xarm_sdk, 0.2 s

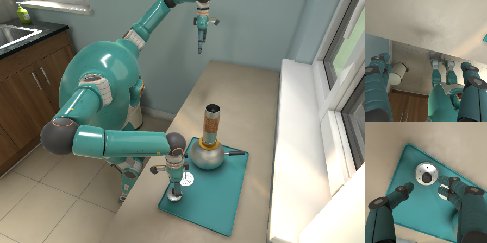R 426 -440 71, 0 0 -100, -33 94 0, 44, tips 0 -31 146, 12 30 146, -12 30 147. L 447 239 335, 0 0 -100, 0 -100 0, 126, tips 0 75 145, 12 -74 147, -12 -74 147. Base. Camera 516 -869 792, -11 74 -67, 99 15 0
right.set_servo_cartesian([425.9, -440.2, 71.2, -179.8, -0.1, -160.5])
right.set_gripper_position(298)
right.move_thumb(0.0, -31.4, 145.7)
right.move_index(11.5, 30.0, 146.5)
right.move_middle(-11.5, 29.6, 146.9)
left.set_servo_cartesian([447.2, 239.2, 334.6, 180.0, -0.1, 0.1])
left.set_gripper_position(850)
left.move_thumb(0.0, 75.1, 145.4)
left.move_index(11.5, -74.1, 146.5)
left.move_middle(-11.5, -74.1, 146.5)
base.move(0.0, 0.0, 0.0)

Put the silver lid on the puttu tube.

right.set_servo_cartesian([424.9, -441.2, 67.2, -179.8, 0.0, -160.5])
right.set_gripper_position(246)
right.move_thumb(0.0, -25.4, 145.7)
right.move_index(11.5, 25.0, 146.5)
right.move_middle(-11.5, 23.6, 146.9)
left.set_servo_cartesian([447.3, 239.2, 334.5, 180.0, 0.0, 0.1])
base.move(-0.1, 0.0, 0.0)
